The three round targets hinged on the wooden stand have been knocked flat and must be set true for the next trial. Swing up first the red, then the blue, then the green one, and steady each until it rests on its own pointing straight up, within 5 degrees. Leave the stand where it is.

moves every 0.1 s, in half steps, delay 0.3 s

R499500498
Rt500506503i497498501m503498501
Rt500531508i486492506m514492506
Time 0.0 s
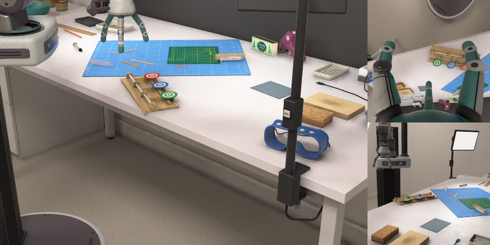C525 R458608622499600500499500600119t500431623i559534623m441534623e419510627

Rt500558506i469482509m531482509
Rt500577491i460477506m540477506
Rt500567480i464479502m536479502
Rt500540482
Ri495497500m505497500
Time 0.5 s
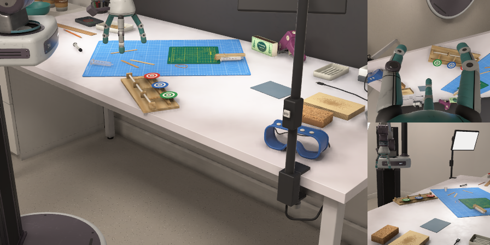C525 R458609622499600500499500600071t500471632i542524630m458524630e419510627

Rt500505496i498499499m502499499
Rt500498501i496497493m504497493
Rt500485508i491495478m509495478
Rt500477512i498499465m502499465
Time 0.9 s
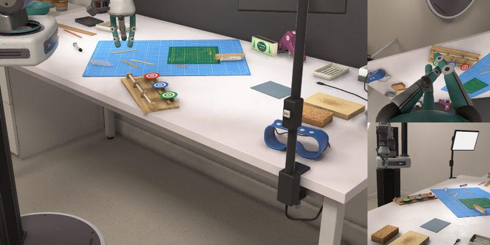C525 R458608622499600500499500600027t500524613i516509631m484509631e419510627

Rt500482508i504502469m496502469
Rt500482508i506503478m494503478
Rt500485508i501500489m499500489
Rt500494502i502501497m498501497
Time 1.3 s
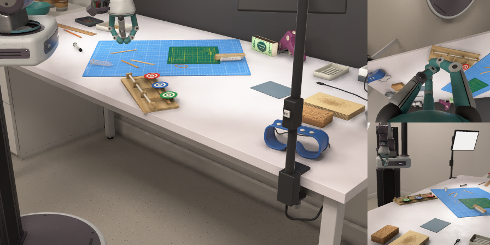C525 R458608622499600500499500600014t500518615i510506609m490506609e419510627

Ri501501498m499501498
R503502512500492500500
R510508530499480498500
R520516559499464498500
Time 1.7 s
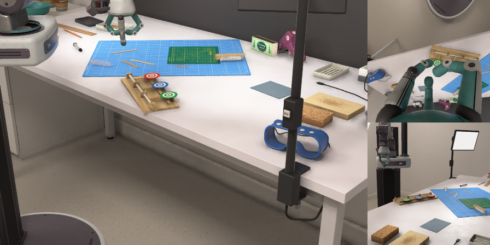C525 R458608622499600500499500600007t500501623i513508593m487508593e419510627

R527524582499452498500
R531530597500444500500
R531534602500444500500
R531538602500446500500
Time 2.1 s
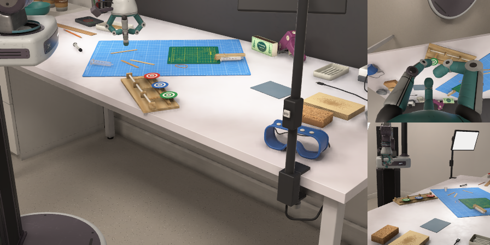C525 R460611630500600500482500598008t500500623i514508591m486508591e423512632

R530540600501448497500
R529542598501450497500
R529544598501452497500
R530548596500454500500
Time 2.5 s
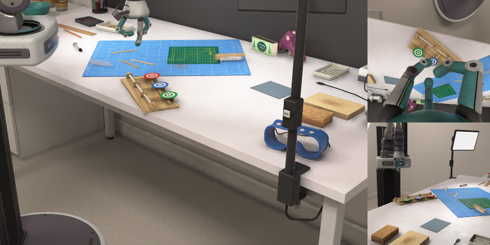C525 R467618651499600500447500585008t500500623i514508591m486508591e431519643

R530552594500456500500
R529556592501458497500
R527558593501460497500
R525562589501462497500
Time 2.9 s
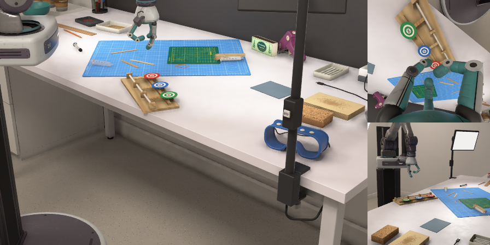C525 R473627670499600499422500563008t500500623i514508591m486508591e438530656

R526568585501464497500
R522566571501468497500
R518558555502472499500
R511542539502480499500
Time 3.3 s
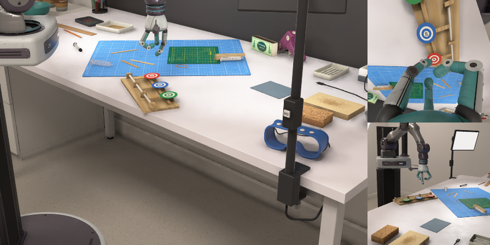C525 R479639688499600499408500540008t500500623i514508591m486508591e442547667

R507528523501488497500
R503514512501494497500
R499506503
hold
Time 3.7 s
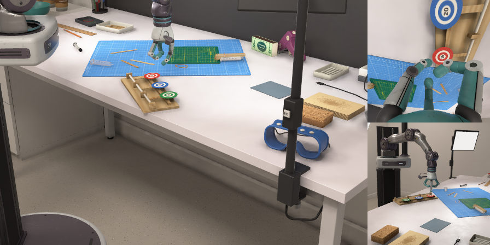C525 R482650699499600499403500523008t500500623i514508591m486508591e444560673

hold
R499498498
hold
R499502498
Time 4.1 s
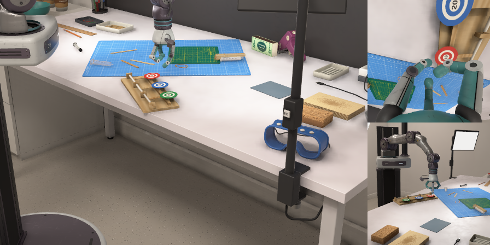C525 R482651700500600500402500522008t500500623i514508591m486508591e444561673

R497512497
R495526498
R493540499
R493544499500498500500
R490538497
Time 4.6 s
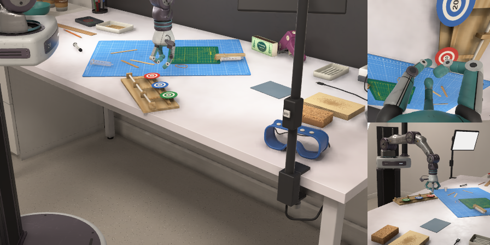C525 R482654700500600500402500522008t500500623i514508591m486508591e444563673

R488524496
R481510497502498499500
R480498498
R486482497
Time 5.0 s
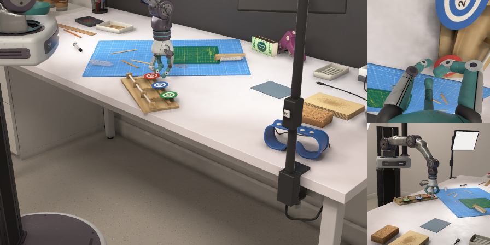C525 R481662700500600500402500521008t500500623i514508591m486508591e444568674

R490470496
R489456494500498500500
R482448492
R472442490500498500500
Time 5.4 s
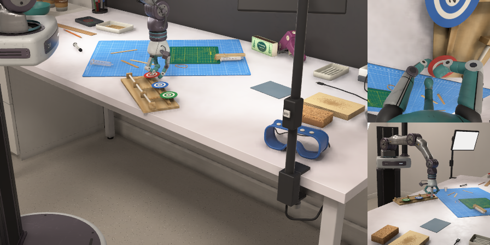C525 R478659699500600500402500520008t500500623i514508591m486508591e443563674

R462440485500498500500
R452444483500496500500
R447454481499494503500
R444464480499494503500
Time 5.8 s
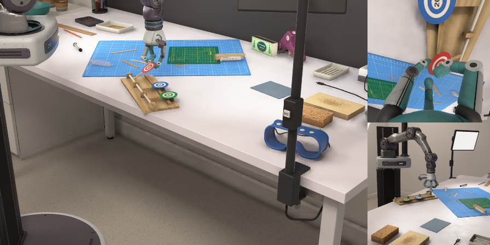C525 R473648698501600500402501519008t500500623i514508591m486508591e440550673

R449474480
R455482484500496500500
R464490486
R474496489500496500500
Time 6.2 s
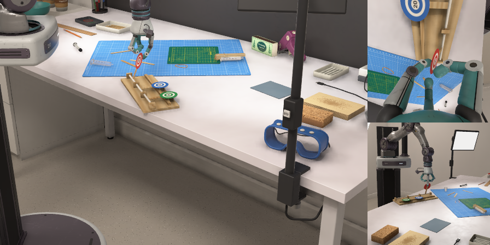C525 R463641694501600500401500515008t500500623i514508591m486508591e434539672

R484498492
R491498495
hold
hold
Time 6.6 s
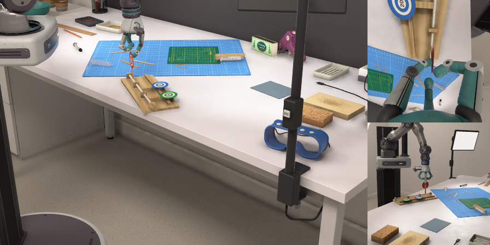C525 R457640692501600500401501513008t500500623i514508591m486508591e432535671

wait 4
R498498496
hold
hold
R502500499
R518498501
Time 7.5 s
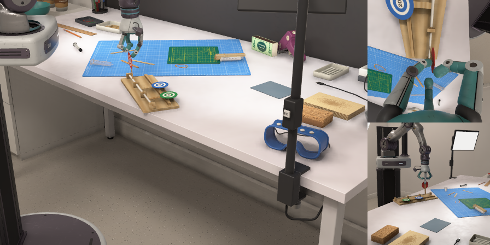C525 R457639692501600500401501513008t500500623i514508591m486508591e432535671

R537498500
R561500490500504500500
R578506479500506500500
R585512465500508500500
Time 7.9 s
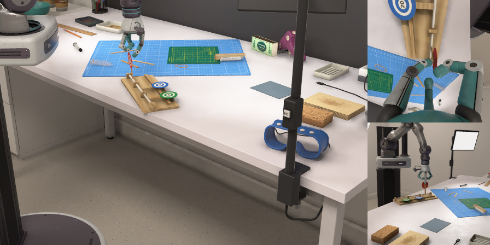C525 R460639692501600500401500513008t500500623i514508591m486508591e433536670

R581518456500510500500
R575524450500510500500
R570530450502508499500
R556534458
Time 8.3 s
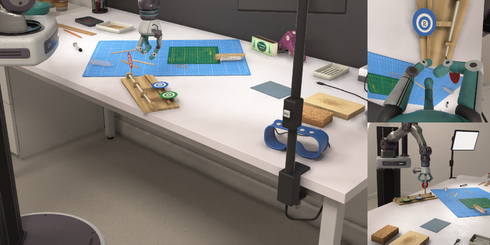C525 R476642687500600500402500518008t500500623i514508591m486508591e441544666

R541536468
R523528482
R511520489
hold
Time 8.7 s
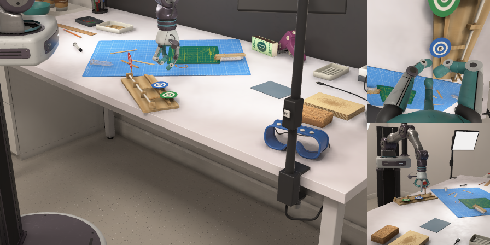C525 R488648679499600500402500522008t500500623i514508591m486508591e448554661

hold
R499498498500498500500
hold
hold
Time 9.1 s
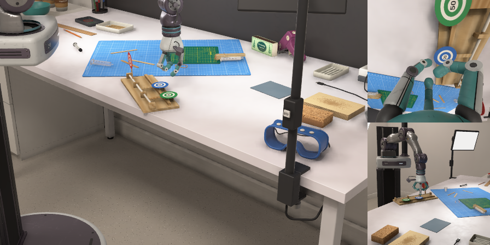C525 R490651677500600500402500522008t500500623i514508591m486508591e450556660

hold
R497512499
R497526499
R497542499
R496546500
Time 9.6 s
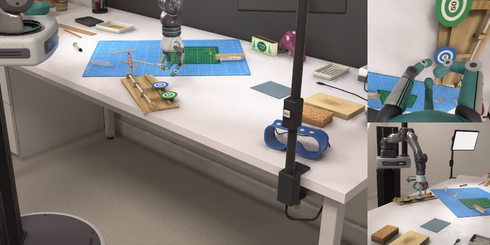C525 R490651677500600500402500521008t500500623i514508591m486508591e450557660

R491540499
R486526497
R481510497
R480500498502498499500
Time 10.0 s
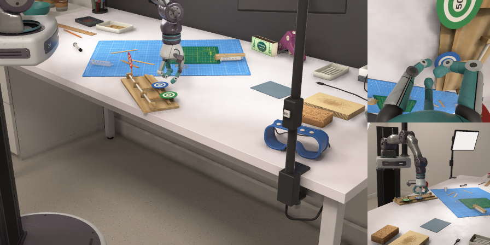C525 R489660678499600500402499521008t500500623i514508591m486508591e451564661

R484486498
R490472497
R489458494500500500500
R484448492
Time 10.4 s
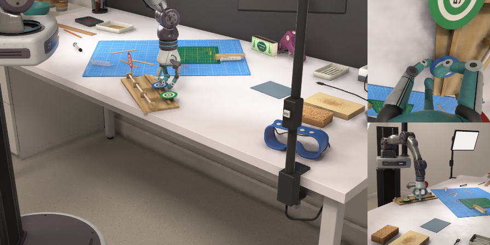C525 R486662677500600500402500520008t500500623i514508591m486508591e450561661

R471440488
R462440487
R454444482500498500500
R449454480
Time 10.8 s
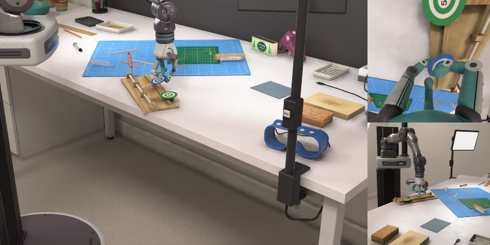C525 R484653676500600500402500520008t500500623i514508591m486508591e448551660

R446464479
R447472481499498503500
R455482484
R462488485
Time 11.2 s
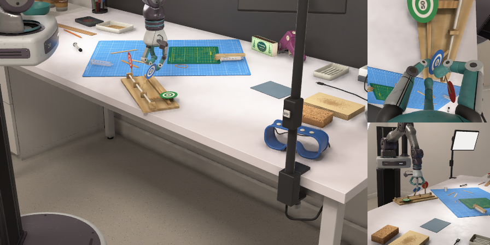C525 R474643673501600500402501519008t500500623i514508591m486508591e442538658

R474494489
R482498492
R490500496
hold
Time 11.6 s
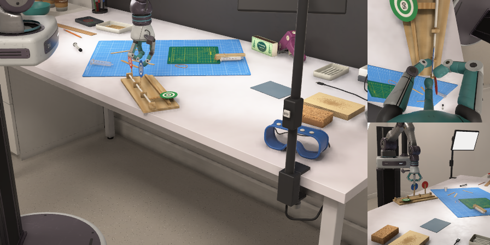C525 R466640670500600500402500518008t500500623i514508591m486508591e439533657

hold
hold
R517498500500498500500
R539498501
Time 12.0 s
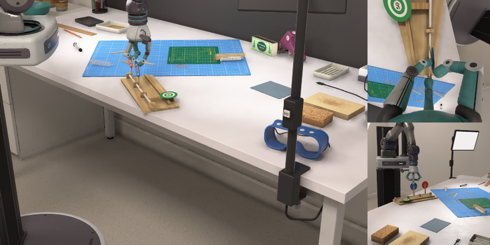C525 R464640670500600500402500518008t500500623i514508591m486508591e439533657

R564500493
R578504479
R585510465502504499500
R581516456501506497500
R577524451501506497500
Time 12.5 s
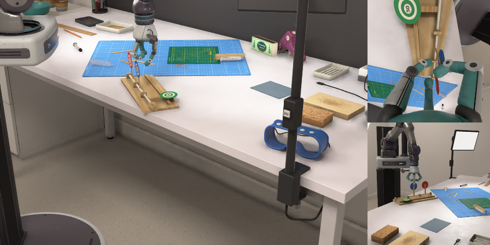C525 R473640669500600500402500517008t500500623i514508591m486508591e443537655

R570532450
R556536458
R540534466
R524526479
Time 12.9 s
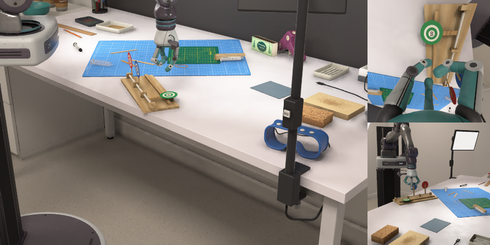C525 R490644661500600500402500521008t500500623i514508591m486508591e451548649

R513518488500498500500
R505510496
hold
R497500499
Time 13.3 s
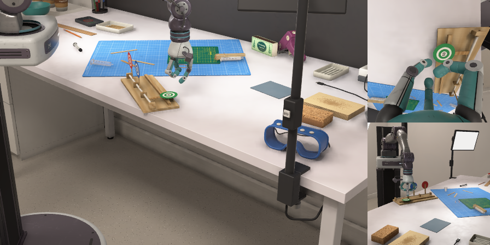C525 R497650656500600500402500521008t500500623i514508591m486508591e454557646

hold
hold
R497512499
R496526500
